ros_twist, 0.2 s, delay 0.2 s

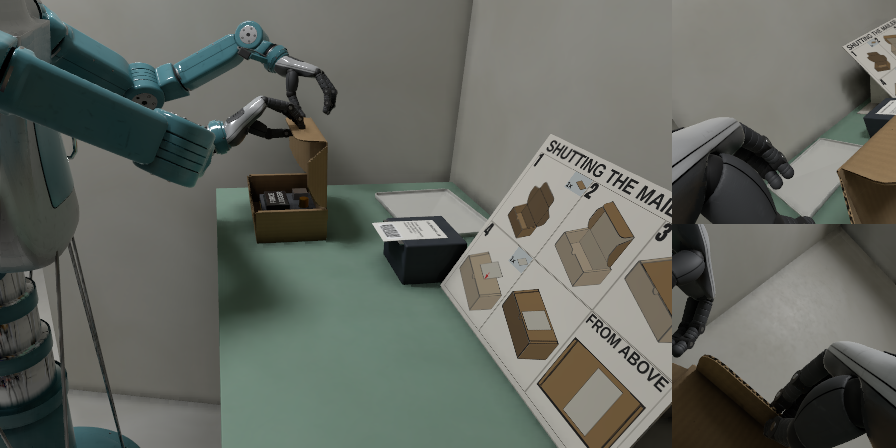R 560 60 196, 94 -9 -33, 33 -4 94, 0, tips 15 41 124, 20 56 126, 4 56 126. L 633 197 198, 14 -42 -90, -87 38 -32, 41, tips 16 -19 124, 21 -75 125, 4 -75 125. Base. Camera 298 -1008 476, 29 87 -40, 95 -30 4

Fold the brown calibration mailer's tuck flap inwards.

right_twist: {linear: {x: 0.000, y: 0.000, z: 0.000}, angular: {x: 0.00, y: 0.00, z: 0.00}}
right_gripper: {position: 0.007}
right_thumb: {thumb_x: 0.001, thumb_y: -0.019, thumb_z: 0.003}
right_index: {index_x: 0.001, index_y: 0.017, index_z: -0.001}
right_middle: {middle_x: 0.000, middle_y: 0.016, middle_z: 0.000}
left_twist: {linear: {x: 0.000, y: 0.000, z: 0.000}, angular: {x: 0.00, y: 0.00, z: 0.00}}
left_gripper: {position: 0.041}
left_thumb: {thumb_x: 0.000, thumb_y: 0.000, thumb_z: 0.000}
left_index: {index_x: 0.000, index_y: 0.000, index_z: 0.000}
left_middle: {middle_x: 0.000, middle_y: 0.000, middle_z: 0.000}
cmd_vel: {linear: {x: 0.000, y: 0.000}, angular: {z: 0.00}}
